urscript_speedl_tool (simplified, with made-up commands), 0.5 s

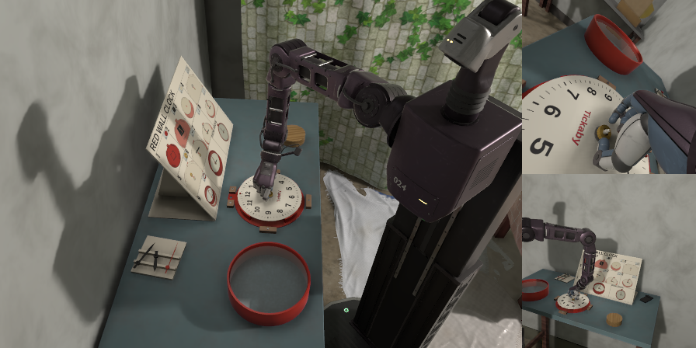R 33 1063 943, -1 100 1, -31 0 -95, 14, tips 14 21 91, 14 58 92, 5 36 59, -8 34 51, -18 34 47. Base. Camera 1092, 1 72 70, 100 -1 0

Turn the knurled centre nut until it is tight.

speedl(in_tool([0.007, 0.002, 0.001, -0.02, 0.01, -1.90]), a=5)
rq_move(211)
set_thumb([0.000, 0.000, 0.000])
set_index([0.000, 0.000, 0.000])
set_middle([0.000, -0.001, 0.004])
set_ring([0.000, 0.001, 0.003])
set_little([-0.001, 0.000, 0.002])
set_base([0.000, 0.000, 0.000])
